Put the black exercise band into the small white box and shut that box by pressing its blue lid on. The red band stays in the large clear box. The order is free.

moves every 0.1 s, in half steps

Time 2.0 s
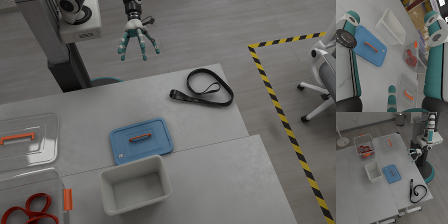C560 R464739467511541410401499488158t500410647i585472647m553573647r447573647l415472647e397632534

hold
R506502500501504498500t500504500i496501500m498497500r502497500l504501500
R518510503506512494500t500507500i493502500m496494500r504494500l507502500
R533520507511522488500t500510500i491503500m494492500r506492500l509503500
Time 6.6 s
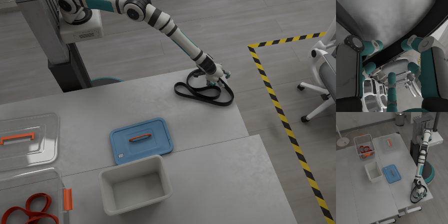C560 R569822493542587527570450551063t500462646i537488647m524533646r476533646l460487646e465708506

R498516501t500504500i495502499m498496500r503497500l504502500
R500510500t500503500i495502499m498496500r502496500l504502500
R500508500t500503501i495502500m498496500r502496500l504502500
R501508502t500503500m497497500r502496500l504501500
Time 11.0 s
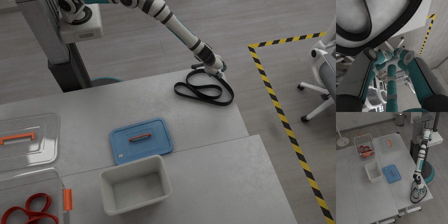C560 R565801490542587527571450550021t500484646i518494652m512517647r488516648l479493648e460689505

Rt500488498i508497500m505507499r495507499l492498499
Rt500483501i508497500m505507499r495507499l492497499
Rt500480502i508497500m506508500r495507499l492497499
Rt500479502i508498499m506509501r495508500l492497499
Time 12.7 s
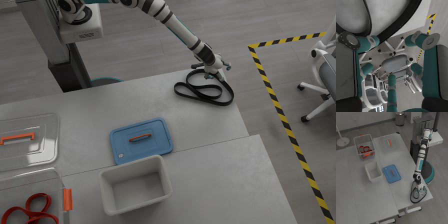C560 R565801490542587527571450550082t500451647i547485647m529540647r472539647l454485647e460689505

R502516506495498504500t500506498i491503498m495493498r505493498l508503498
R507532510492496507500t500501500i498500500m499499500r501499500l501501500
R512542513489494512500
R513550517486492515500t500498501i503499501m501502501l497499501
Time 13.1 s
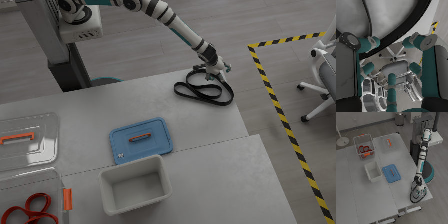C560 R567809492535591522572459556077t500453647i543486647m527538646r473537646l456486646e463696507

R515550514485492513500
R512542513488494510500
R507530508492496507500
R504516505493498504500
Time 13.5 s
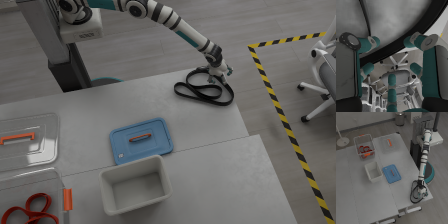C560 R569817494527595516572469562077t500453647i544486647m527538647r473538647l455486647e466708510

hold
hold
hold
R498508501t500502500i497501500m499498500r501498500l502500500
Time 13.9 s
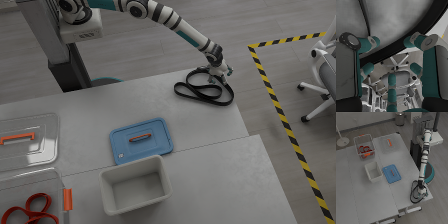C560 R569818494527595515572470562077t500453647i544486647m527538647r473538647l455486647e467709511

R496518501t500505500i495502500m497496500r503496500l505501500
R496526501t500505500
R498526499502498499500t500505500i495502500m497496500r503496500l505502500
R496526499t500505500i495501500m497496500r503496500l505502500
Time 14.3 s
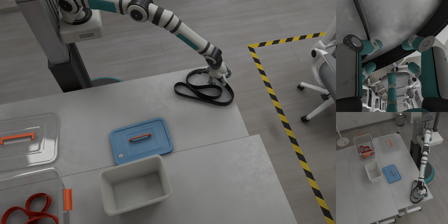C560 R569823494526595516572469563066t500460646i539488647m524534647r476533647l461487647e467713511

R496524499t500504500i495501500m497496500r503496500l505502500
R498516501t500504501i495501500m497496500r503496500l505502500
R498508501t500503501i495502500m497496500r503496500l505501500
R500506500t500503501i495502500m497496500r503496500l505501500
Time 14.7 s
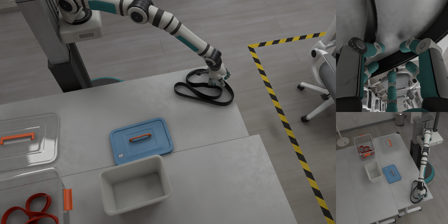C560 R569825494526595516572470563053t500467646i533489647m521529647r479529647l466489647e467716510

R500506500t500504501i495502500m497496500r503496500l505501500
R500506500t500504501i495502500m497496500r503496500l505502500
R498506501t500503501i495502500m497496500r503496500l505502500
Rt500504500i495502500m497496500r503496500l505502500
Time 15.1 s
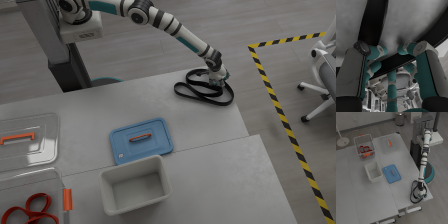C560 R569827494526595516572469563043t500473646i528491647m518525647r482525647l471490647e467718510

R498500501t500505500i494501500m497496500r503496500l505502500
R501500502t500505500i494501500m497496500r503496500l505502500
Rt500504500i494502500m497496500r503496500l505502500
R499500502t500504500i494502500m497496500r503496500l505502500
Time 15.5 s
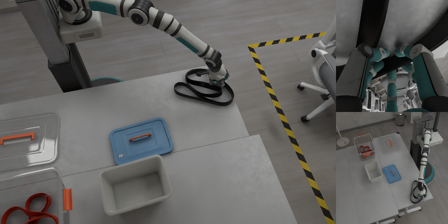C560 R569827494526595517571469563031t500479646i521493647m515521647r485520647l477493647e467718510

R499502502t500505500i494502500m497495500r503496500l505502500
R501502502i494502500m497495500r503495500l505502500
R501502502t500505500i494502499m497495499r503495499l506502499
R499504504t500505500i493502499m496495499r504495499l506502499
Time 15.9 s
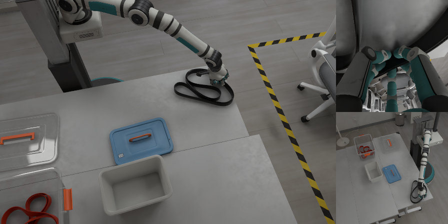C560 R570827494527595517571469563023t500484647i518494648m514518648r487517647l480493648e467719511

R499506504t500505500i497501498m495494499r504494499l505502499
Rt500505500m498498499r502498499l503501499
Rt500505500
Rt500505500
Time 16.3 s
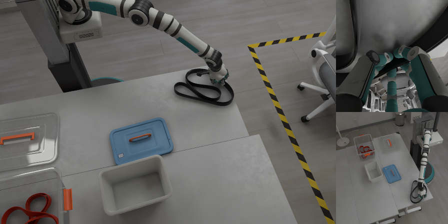C560 R570827495527595516571469563019t500490647i518493648m513517648r488517648l480493648e467720511

Rt500505500
R496506501t500505500i497501499r501498499l502501499
Rt500505500
Rt500506500
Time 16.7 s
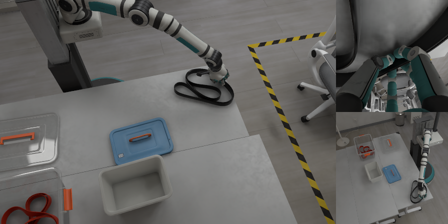C560 R570828495527595516571469563017t500495647i518494648m513518648r488518648l480493648e467720511

Rt500510497i490504495m493491495r506491495l510504495
Rt500518487i473509483m483476483r517476483l527509483
Rt500528476i462513469m475464468r525464468l539513469
Rt500530472i462513465m473462462r526462462l537513466
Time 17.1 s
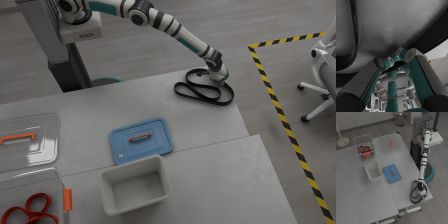C560 R570828495527595517571469563012t500498647i511494645m511516647r489517647l491495643e467720511

Rr526463464l533514469
Rm475465464
R497500503t500530474i465514467
R497496503
R498488501
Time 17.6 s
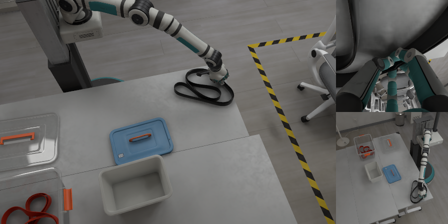C560 R570828495527595517571469563011t500497646i510494644m511515646r489516646l490495643e467719511

R496480499
R493468496499500498500
R490458495499500496500
R485446492500500494500
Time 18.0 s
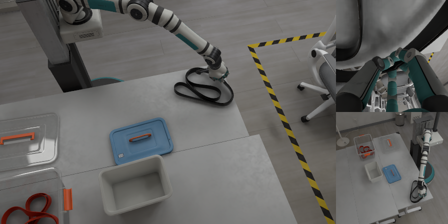C560 R569822494528595516571468563011t500497646i510494644m511515646r489516646l490495643e467712510

R482438489500500492500
R481434487500500492500
R482434489500500492500
R482436489500500492500
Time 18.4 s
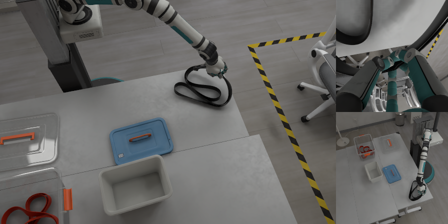C560 R566809492534592516569463562011t500498646i510494644m511515646r489516646l490494643e463695509

R484438488500500492500
R487450491500498494500
R490466495499498496500
R493482498i466514467
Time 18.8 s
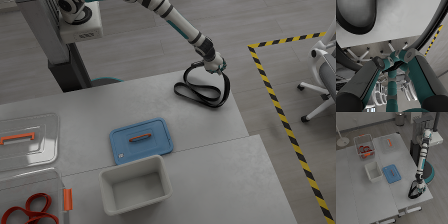C560 R563799490539591516567460563011t500498646i510494644m511515646r489516646l491494643e460685509

hold
hold
hold
hold
hold
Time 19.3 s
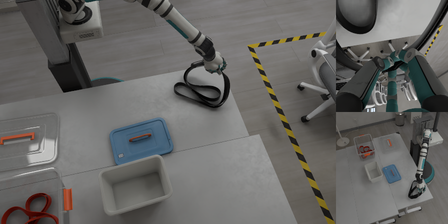C560 R563799489539591516567460563011t500498646i510494644m511515646r489516646l491494643e459685509

R498490501
R496482499498498499500
R495474497497496497500
R493466496495496497500
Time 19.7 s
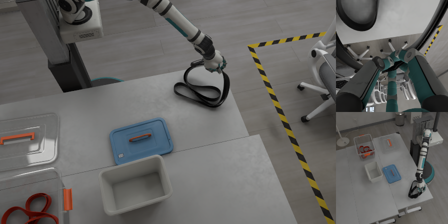C560 R563795489540590515565460565011t500498646i510494644m511515646r489516646l491494643e458682509

R493454492493494498500
R491448492493492498500
R491438490491492497500
R490430488489490497500
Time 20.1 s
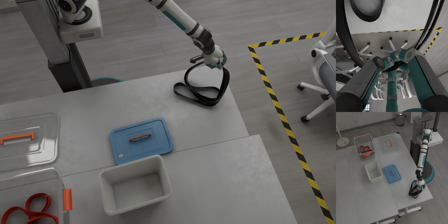C560 R562786487541590512562463569011t500498646i510494644m510515646r488516646l491494643e455675510

R490418488488488495500
R488410487488488495500
R487400485486486496500
R485394484484486496500
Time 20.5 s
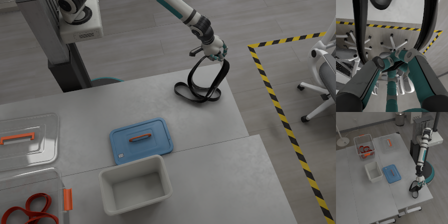C560 R560765483544590508553468579011t500497646i510494644m510516646r488516647l491494643e448665512

R486390481482484495500
R484386482482484495500
R484386482482484495500
R485386484482486495500
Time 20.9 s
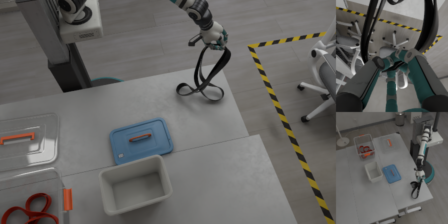C560 R557741479547588501542477588011t500497646i510494644m509516646r487515647l491494644e439654514

R486388481482486495500
R486388481482486495500
R483388480482486495500
R483386480482486495500
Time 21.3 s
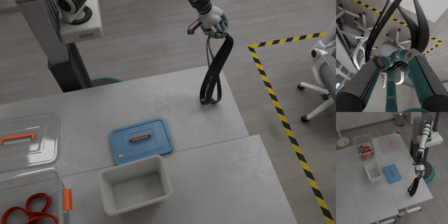C560 R554718475550586495532487594011t500497646i510495644m508516646r487515647l491493644e431647517

R483388478480486498500m478464466
R480392475479486498500
R476396470479488498500
R472400465479490498500
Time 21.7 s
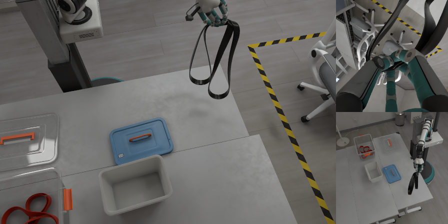C560 R550696469552584488523500597011t500497646i510495644m508516645r486514646l491493644e425643518

R468408457479490498500
R466414452479490498500
R463422447477492501500l532516468
R459432439477496501500
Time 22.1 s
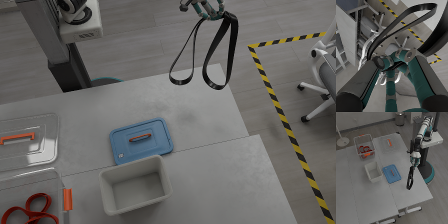C560 R544680459554582480517513598011t500497647i510495644m507516645r486514646l491493644e420641518

R455442434477498501500
R449450428475498501500
R445458423476498503500t500531473
R444468419476500503500
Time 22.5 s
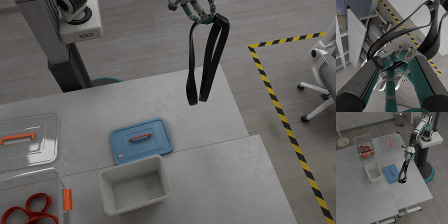C560 R534670443553578468515528595011t500497647i510495644m507516645r485513646l491492644e416639516

R442476413476502503500
R440482412476502505500
R437488410478504505500
R437490410478504505500l532517468
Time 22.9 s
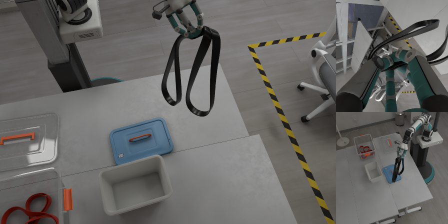C560 R521666421550574455515544588011t500496647i510495644m506516645r485513646l491492644e412639514

R437492410477504507500
R437494409477506507500
R438496408479506506500m480465467
R439496410480506508500r529468465
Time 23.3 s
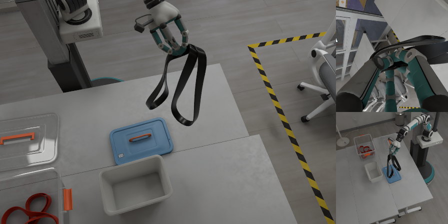C560 R508666401545569443515558580011t500496647i510495644m506516645r485512646l491492644e409639510

R439496410480506508500
R437494410478504509500
R437494409478504511500
R437494410480506510500
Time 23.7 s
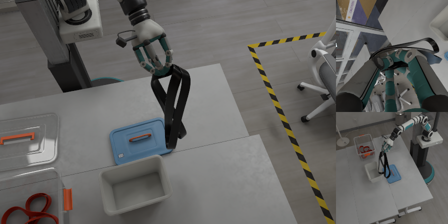C560 R495665381538563432512569571011t500496647i510495644m506516645r485512645l491492644e409641504

R439494410480506510500
R439494410481506512500r529469466
R440494412479506513500
R440496414479506513500l532518468
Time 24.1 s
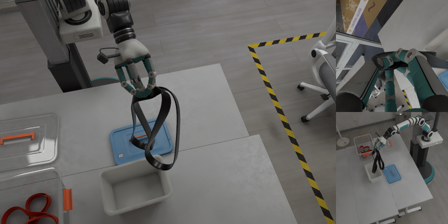C560 R482665361530557423508579561010t500496647i510495644m505516644r485511645l491491644e409645495

R444496419480506510500
R450496425484506509500
R455494434484504509500
R459496441486504508500
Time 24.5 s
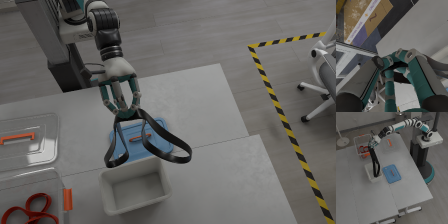C560 R472665345524550417504585552010t500496647i510495644m505516644r485511645l491491644e410651486

R464496450488504508500
R470496457490504507500r529470467
R475494466491502505500
R479496473491502505500
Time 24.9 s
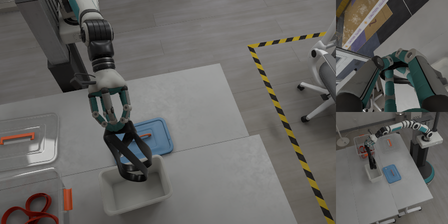C560 R465664335520546414501588548010t500496647i510495644m505516644r485511645l491491644e410657480

R483496480
R490496488494502502500
R494494495
hold
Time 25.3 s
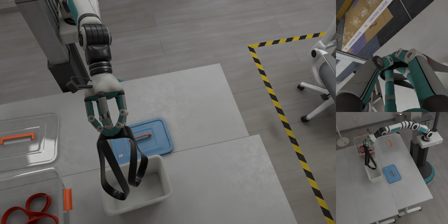C560 R464664332519544412500589545010t500496647i510495644m505516644r485511644l491491644e410659478

hold
hold
hold
hold
